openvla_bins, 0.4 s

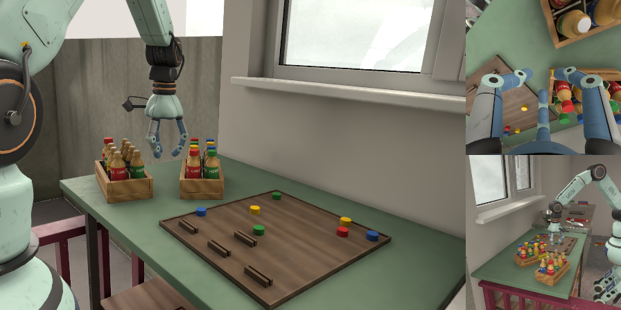R -182 -11 919, -6 96 26, 39 -22 89, 38, tips 0 -27 146, 23 14 146, -23 13 147. Base. Camera 382, 6 -96 -26

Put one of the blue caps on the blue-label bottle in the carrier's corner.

182 164 95 129 117 126 69 128 128 128 128 128 128 128 128 128 128 128 128
